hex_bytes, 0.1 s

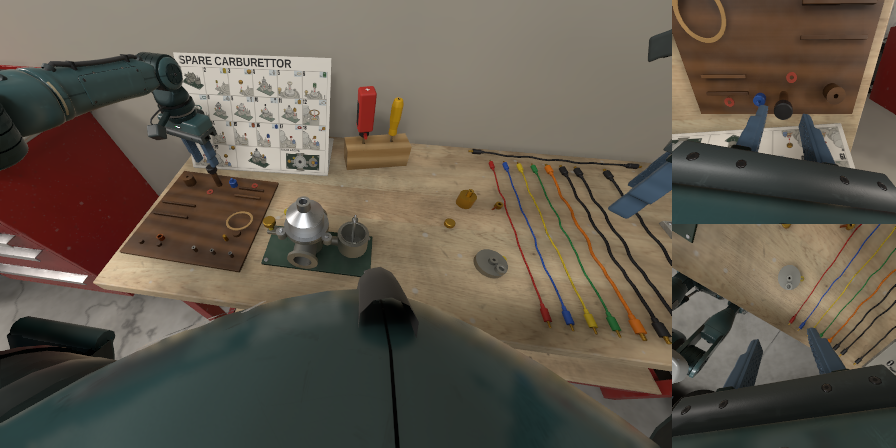R 364 218 212, 0 100 -1, 79 0 61, 58. L -339 416 526, 1 100 1, -92 1 39, 41. Base. Head 8 53. Camera 1317, 0 80 60, 100 0 0

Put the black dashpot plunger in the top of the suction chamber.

8008008008008008007957F5807852800800800A03800800800800800
